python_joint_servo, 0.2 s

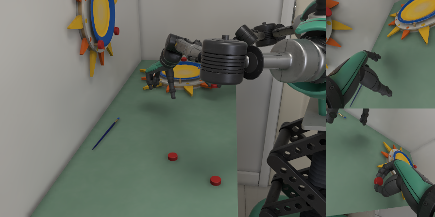R joints 76 31 -74 131 36 -107 87, 414 -20 83, 0 -1 -100, 100 -6 0, 21, tips 15 27 124, 24 63 125, 6 65 125, -9 40 58, -21 40 52. L joints 121 58 -114 113 75 -49 38, 543 162 104, -1 0 -100, -91 41 0, 96, tips 15 12 123, 24 -106 124, 6 -106 125, -9 -40 66, -21 -39 60. Torso joints 192. Base. Camera 18 1131 603, 42 -78 -46, -89 -46 -3
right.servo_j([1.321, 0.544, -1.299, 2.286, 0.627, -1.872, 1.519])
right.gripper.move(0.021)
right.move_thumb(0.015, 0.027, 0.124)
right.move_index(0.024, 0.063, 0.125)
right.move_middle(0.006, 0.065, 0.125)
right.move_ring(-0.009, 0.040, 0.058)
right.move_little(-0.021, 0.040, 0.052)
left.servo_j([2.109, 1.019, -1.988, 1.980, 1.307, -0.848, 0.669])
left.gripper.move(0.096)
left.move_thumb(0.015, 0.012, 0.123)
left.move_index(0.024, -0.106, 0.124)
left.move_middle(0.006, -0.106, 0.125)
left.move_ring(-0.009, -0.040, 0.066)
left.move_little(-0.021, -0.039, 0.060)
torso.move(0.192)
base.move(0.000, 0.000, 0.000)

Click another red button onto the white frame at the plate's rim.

right.servo_j([1.343, 0.599, -1.267, 2.199, 0.655, -1.772, 1.425])
right.gripper.move(0.007)
right.move_thumb(0.017, 0.045, 0.118)
right.move_index(0.023, 0.056, 0.123)
right.move_middle(0.006, 0.055, 0.122)
right.move_ring(-0.010, 0.041, 0.057)
left.servo_j([2.111, 1.020, -1.987, 1.981, 1.309, -0.850, 0.668])
left.move_index(0.024, -0.106, 0.125)
left.move_middle(0.007, -0.106, 0.125)
left.move_ring(-0.010, -0.041, 0.066)
torso.move(0.191)
